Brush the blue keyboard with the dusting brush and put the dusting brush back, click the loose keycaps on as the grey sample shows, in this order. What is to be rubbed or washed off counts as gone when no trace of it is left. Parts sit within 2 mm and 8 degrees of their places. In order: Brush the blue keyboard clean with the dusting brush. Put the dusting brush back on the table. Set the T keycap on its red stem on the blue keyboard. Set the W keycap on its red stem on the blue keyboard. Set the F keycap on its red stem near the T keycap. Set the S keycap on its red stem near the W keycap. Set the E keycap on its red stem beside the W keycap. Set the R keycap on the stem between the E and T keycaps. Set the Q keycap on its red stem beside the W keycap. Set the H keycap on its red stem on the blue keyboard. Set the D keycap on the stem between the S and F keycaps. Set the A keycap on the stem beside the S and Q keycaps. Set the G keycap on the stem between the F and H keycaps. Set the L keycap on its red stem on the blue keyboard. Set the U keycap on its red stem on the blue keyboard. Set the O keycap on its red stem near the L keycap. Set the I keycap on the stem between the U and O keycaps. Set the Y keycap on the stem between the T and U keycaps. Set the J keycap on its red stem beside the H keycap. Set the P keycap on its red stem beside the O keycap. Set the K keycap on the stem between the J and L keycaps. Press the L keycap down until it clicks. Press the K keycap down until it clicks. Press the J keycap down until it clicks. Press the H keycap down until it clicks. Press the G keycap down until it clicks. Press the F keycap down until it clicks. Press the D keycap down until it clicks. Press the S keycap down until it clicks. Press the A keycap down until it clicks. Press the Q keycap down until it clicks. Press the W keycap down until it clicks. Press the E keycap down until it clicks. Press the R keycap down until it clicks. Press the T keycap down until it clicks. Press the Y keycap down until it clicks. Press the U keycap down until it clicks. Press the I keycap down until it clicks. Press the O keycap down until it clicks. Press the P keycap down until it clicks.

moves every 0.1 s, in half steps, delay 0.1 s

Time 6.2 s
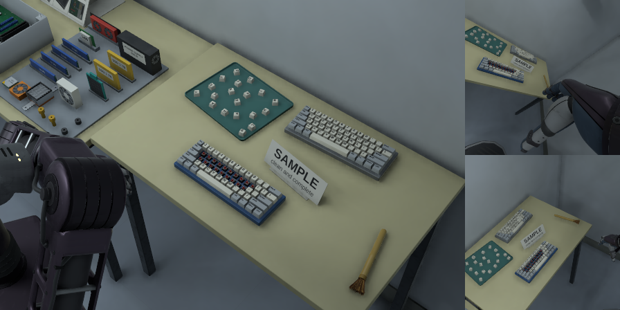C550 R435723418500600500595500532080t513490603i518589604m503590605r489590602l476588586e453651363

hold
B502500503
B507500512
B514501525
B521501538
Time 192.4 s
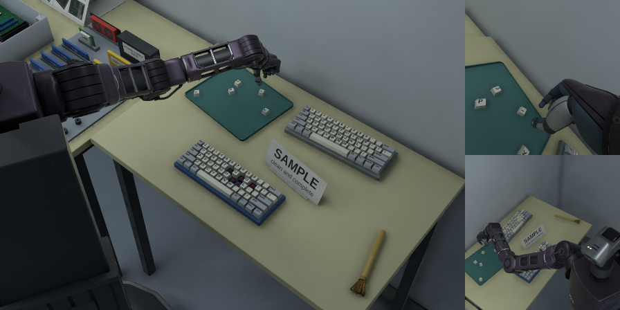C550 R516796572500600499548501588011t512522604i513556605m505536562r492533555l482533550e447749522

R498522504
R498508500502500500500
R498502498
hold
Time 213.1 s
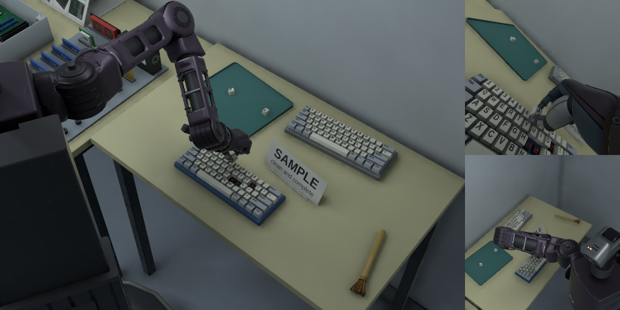C550 R495798499501600500566499575004t513527604i514550605m505537555r492535549l482534544e460716530

R491520449e583484422
R494514478e540492458
R496510496e516498480
Re505498493
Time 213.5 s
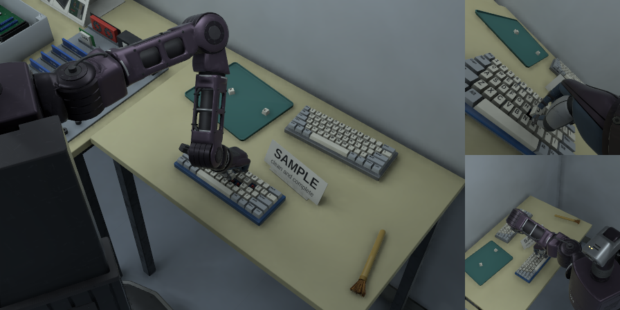C550 R494802489500600500565500576004t513527604i514550605m505537555r492535549l482534544e481710514

hold
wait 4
R498500502
hold
hold
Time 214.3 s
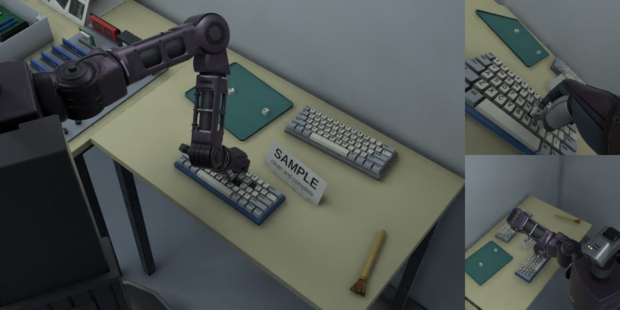C550 R494802490499600500565501576004t513527604i514550605m505537555r492535549l482534544e481710514

hold
R500500500500502500500e505496493
R502502502e509490491
R504504502500504500500e511492487
R502506502e511490489
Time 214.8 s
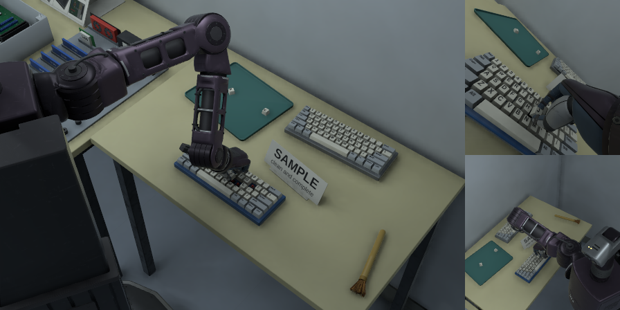C550 R494802490499600500566501575004t513527604i514550605m505537555r492535549l482534544e482709513

R500506500e512496483
Re511496485
hold
R498500500
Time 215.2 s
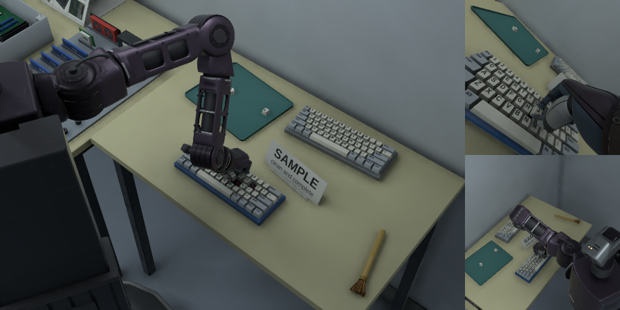C550 R495804490499600500567501574004t513527604i514550605m505537555r492535549l482534544e484708510

R498500500
hold
hold
hold
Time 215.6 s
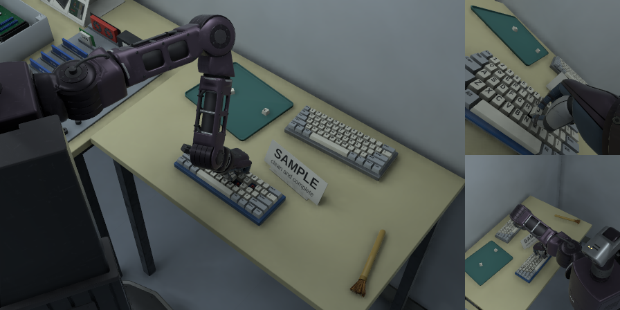C550 R495804490499600500567501574004t513527604i514550605m505537555r492535549l482534544e484708510

hold
R498500498e507498489
Rt502508498i500493498r499501499e507494491
hold
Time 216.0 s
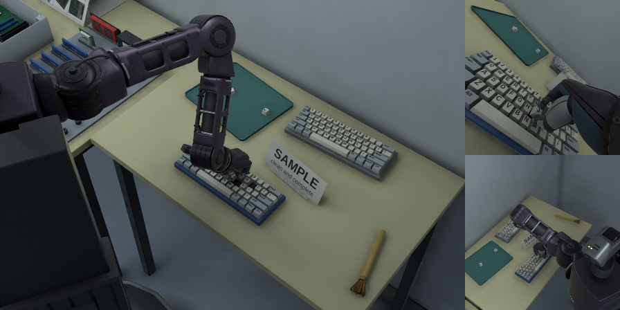C550 R495804490499600500567501574004t513527604i514550605m505537555r492535549l482534544e484707509

hold
hold
Rt500504499i500496499
Rt499500500i500500499
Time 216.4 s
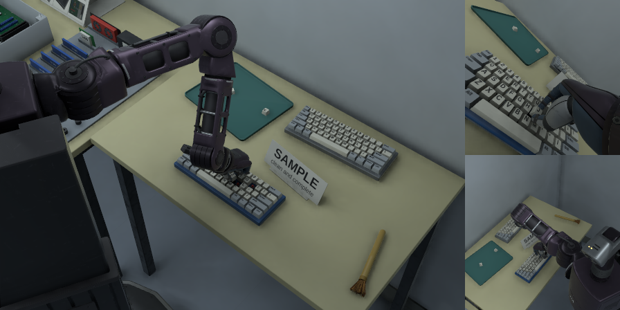C550 R495804490499600500567501574004t514527604i513550605m505537554r491536548l482534544e485707509

Rt500498500i500502500
Rt500496500i500504500
hold
Ri499504500
